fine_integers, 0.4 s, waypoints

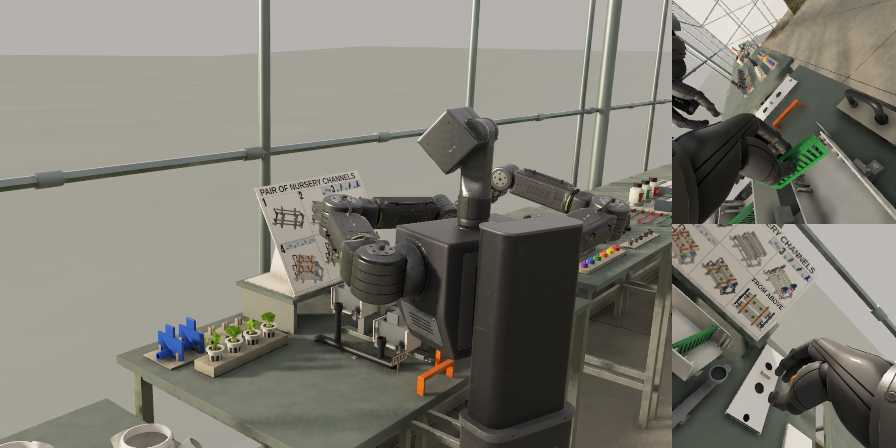R 522 -380 1054, 13 5 -99, 93 34 14, 20, tips 12 23 105, 20 56 105, 5 56 105, -8 34 55, -18 33 49. L 389 -268 978, 7 3 -100, -31 95 1, 0, tips 13 -32 104, 20 -43 106, 5 -44 104, -8 -36 47, -18 -35 43. Base. Camera -983 931 1545, 83 -50 -24, -51 -86 2
52245,-38018,105358,17550,25066,1797,1967,1233,2344,10460,2000,5574,10519,549,5568,10496,-846,3380,5543,-1820,3311,4946,38909,-26821,97775,-4862,30331,252,0,1271,-3157,10380,1960,-4329,10556,524,-4408,10429,-827,-3643,4694,-1825,-3468,4283,0,0,0

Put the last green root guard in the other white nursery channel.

52228,-38025,105378,17548,25065,1793,1939,1239,2353,10461,1999,5579,10518,551,5574,10493,-854,3388,5466,-1803,3312,4954,38822,-26919,96379,-4848,30311,198,0,1381,-4534,9868,1782,-3498,10232,484,-3854,10152,-839,-3570,4746,-1797,-3471,4288,-3,-4,-2
